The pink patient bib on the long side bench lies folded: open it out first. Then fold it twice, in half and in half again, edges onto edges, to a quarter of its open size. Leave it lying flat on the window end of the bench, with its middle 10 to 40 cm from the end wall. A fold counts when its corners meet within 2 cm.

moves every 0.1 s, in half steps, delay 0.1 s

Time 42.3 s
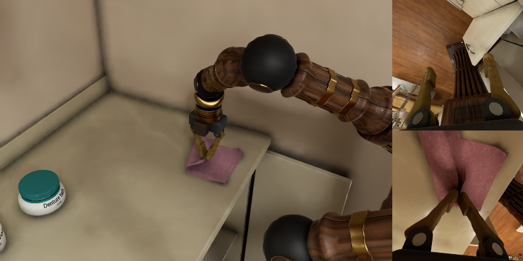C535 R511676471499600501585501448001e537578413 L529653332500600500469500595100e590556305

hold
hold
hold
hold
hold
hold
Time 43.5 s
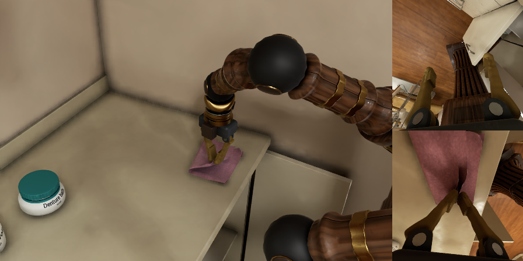C535 R516675464500600501576500435001e539576408 L529653332500600500469500595100e590556305

R521516464498514501500
R516514476
R512508486
R507502496
hold
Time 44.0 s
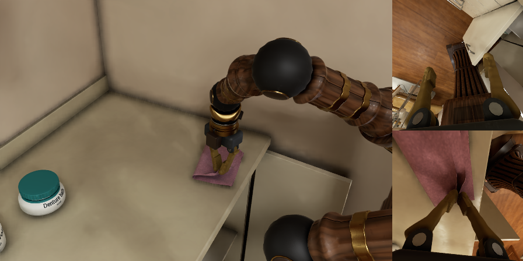C535 R519678458500600500571500429001e540575403 L529653332500600500469500595100e590556305

hold
R515496493500504500500e494520475
R526494488500508500500
R526494488
hold
hold
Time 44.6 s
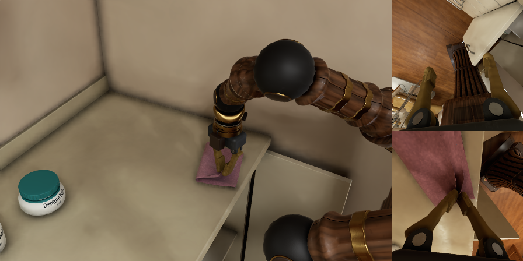C535 R521677457500600500569500427001e540575401 L529653332500600500469500595100e590556305

R505498503500502500500
hold
hold
R506514500500514500500
R508526500500524500500
R508532498500524500500
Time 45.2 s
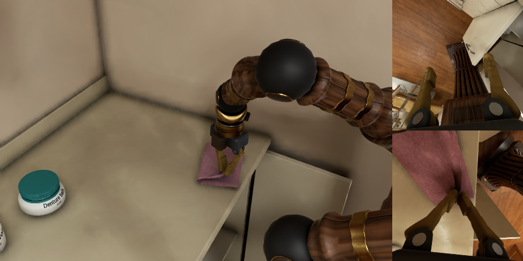C535 R522677457500600500567500426001e541575401 L529653332500600500469500595100e590556305

R504528501500518500500
R495520506500514500500
R485512511500512500500
R470506518501516502500
R459502523501518502500
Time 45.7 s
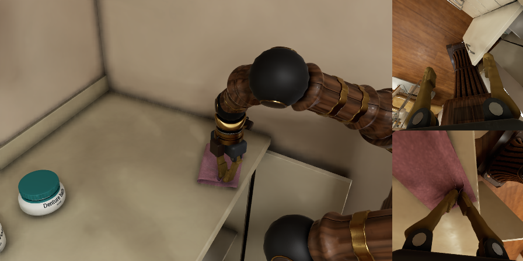C535 R522683457500600500557500418001e538579402 L529653332500600500469500595100e590556305

R452500527500522500500
R449500530500522500500
R447500531500524500500e475554508
R450500530500522500500
R463496522501518502500
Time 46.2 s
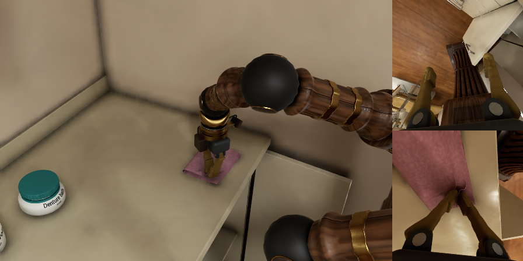C535 R512683461500600500545500411001e535583405 L529653332500600500469500595100e590556305

R479492513501510502533
R494486506
R501480504500502500535
R502472501
R501466502500496500514
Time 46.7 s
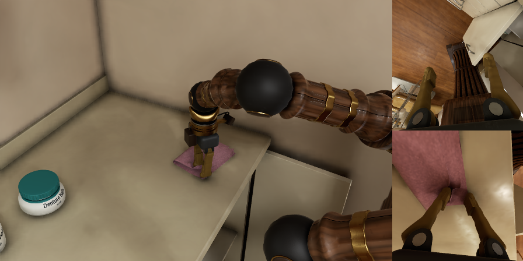C535 R507681464500600500538500407039e534585406 L529653332500600500469500595100e590556305

R497468503500472500500
R492476507500446500517
R486484508500424500500e495504512
R482488510500416500517e494508514
R482490510500412500500e494508516
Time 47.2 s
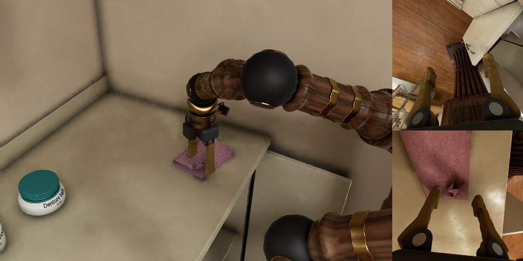C535 R506676465500600500557500418067e536581407 L529653332500600500469500595100e590556305

R484490509500414500500e494508516
R490490507501436502500
R495494506
hold
hold
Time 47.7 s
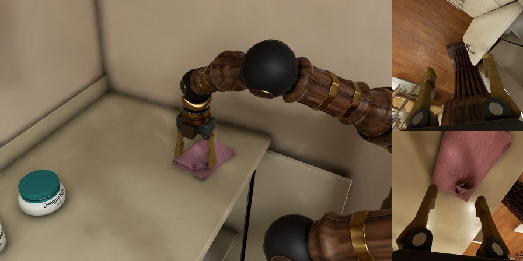C535 R502675466500600501589500455080e536579411 L529653332500600500469500595100e590556305

hold
hold
R502500514497534497477
R502502529494568495460
R504504541492596494460
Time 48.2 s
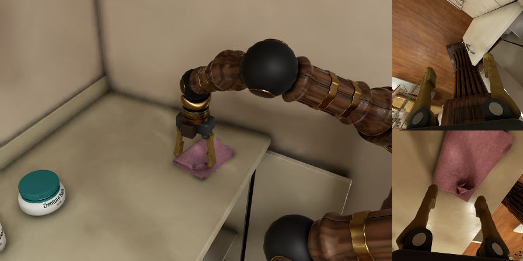C535 R502675467501600500587499450074e536579411 L529653332500600500469500595100e590556305

R503504545492608494460e472560531
R503502545492612494464e473560535
R503506543492608494500e475562535
R503518530494580495500
R504532520496548499500
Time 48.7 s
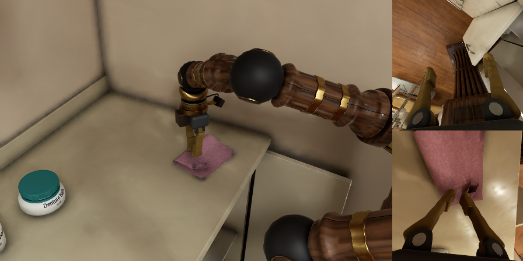C535 R502676475502600493533493406012e532586418 L529653332500600500469500595100e590556305

R505536509
R503532503
R504522499
R503510495502500499504
R506502492504500501500
